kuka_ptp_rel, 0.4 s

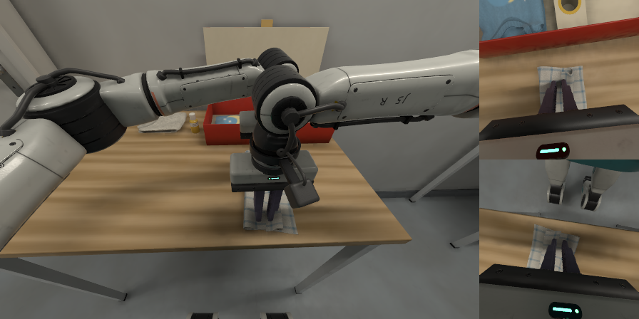R joints 108 24 -93 118 -73 88 -89, 331 -55 837, 0 -3 -100, -3 100 -3, 14. L joints 98 0 -87 73 86 -90 76, 511 -69 838, 21 -3 -98, 3 -100 3, 14. Torso joints 195. Base. Head 0 43. Camera 153 0 1170, 73 0 -68, 0 -100 0

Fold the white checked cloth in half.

R: PTP_REL {A1 -0.39, A2 0.28, A3 -0.28, A4 0.38, A5 -0.62, A6 -0.27, A7 0.05}
R: GRIP(18.5)
L: PTP_REL {A1 -0.26, A2 -0.17, A3 -0.18, A4 -0.06, A5 -0.30, A6 0.28, A7 0.16}
L: GRIP(18.9)
